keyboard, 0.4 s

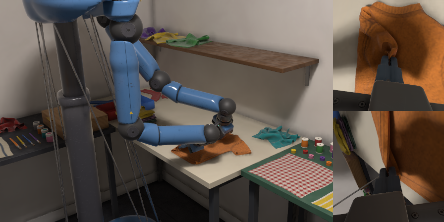R 33 729 1546, -50 52 70, 30 85 -42, 3. L 214 738 1644, -7 84 54, 50 50 -71, 3. Base. Camera 766, -2 34 94, 100 5 0

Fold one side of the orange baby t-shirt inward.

R> a3 f8 w4 k4 l2 x3 L> x3
